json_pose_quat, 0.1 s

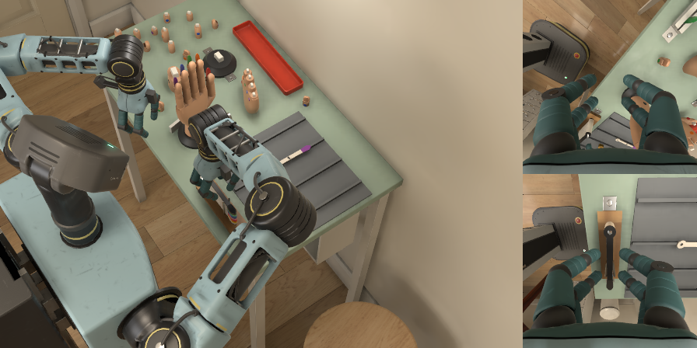R 372 110 867, 0 0 -100, 100 -3 0, 24, tips 18 -20 131, 19 20 131, -19 20 131, -19 -20 131. L 321 336 895, 0 0 -100, 82 57 0, 35, tips 19 25 131, 19 -26 131, -19 -26 131, -19 26 131. Base. Camera -35 -615 2227, 31 43 -85, 80 -59 -1
{"right": {"position": [0.372, 0.110, 0.867], "rotation": [0.002, 0.718, 0.696, 0.000], "gripper": 0.024, "thumb": [0.018, -0.020, 0.131], "index": [0.019, 0.020, 0.131], "middle": [-0.019, 0.020, 0.131], "ring": [-0.019, -0.020, 0.131]}, "left": {"position": [0.321, 0.336, 0.895], "rotation": [0.000, 0.461, 0.887, -0.002], "gripper": 0.035, "thumb": [0.019, 0.025, 0.131], "index": [0.019, -0.026, 0.131], "middle": [-0.019, -0.026, 0.131], "ring": [-0.019, 0.026, 0.131]}, "base": [0.000, 0.000, 0.000]}

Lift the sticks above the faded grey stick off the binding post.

{"right": {"position": [0.372, 0.111, 0.840], "rotation": [0.002, 0.721, 0.693, 0.000], "index": [0.019, 0.021, 0.131], "middle": [-0.019, 0.021, 0.131]}, "left": {"thumb": [0.019, 0.026, 0.131]}}
